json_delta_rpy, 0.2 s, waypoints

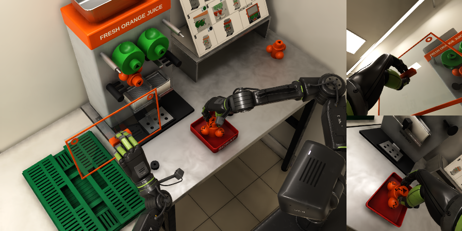R 533 -135 82, 0 0 -100, 99 15 0, 33, tips 14 22 124, 24 69 125, 6 71 125, -10 43 56, -22 42 51. L 541 248 323, 100 1 0, 0 0 -100, 10, tips 15 -32 124, 24 -58 125, 6 -58 125, -10 -43 56, -22 -42 51. Base. Camera -82 515 1305, 48 -36 -80, -62 -78 -2

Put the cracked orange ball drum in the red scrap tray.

{"right": {"position": {"x": 0.5, "y": -0.7, "z": 17.8}, "grip": 0.57, "thumb": {"thumb_x": 0.0, "thumb_y": -11.0, "thumb_z": 0.0}, "index": {"index_x": 0.0, "index_y": 11.1, "index_z": 0.0}, "middle": {"middle_x": 0.0, "middle_y": 11.0, "middle_z": 0.0}, "ring": {"ring_x": 0.0, "ring_y": -1.0, "ring_z": 3.0}, "little": {"little_x": 0.0, "little_y": -1.0, "little_z": 2.0}}, "left": {"position": {"x": -0.2, "y": -0.1, "z": 1.0}, "rotation": {"roll": 0.1, "pitch": -0.1, "yaw": 0.0}, "grip": 0.00, "thumb": {"thumb_x": 3.0, "thumb_y": -23.0, "thumb_z": -8.0}, "index": {"index_x": -2.0, "index_y": 11.0, "index_z": -4.0}, "middle": {"middle_x": 0.0, "middle_y": 9.0, "middle_z": -4.0}, "ring": {"ring_x": 0.0, "ring_y": 0.1, "ring_z": 0.0}, "little": {"little_x": 0.6, "little_y": 0.7, "little_z": 0.3}}, "base": {"forward": 0.1, "left": 0.0, "turn_left": 0.0}}
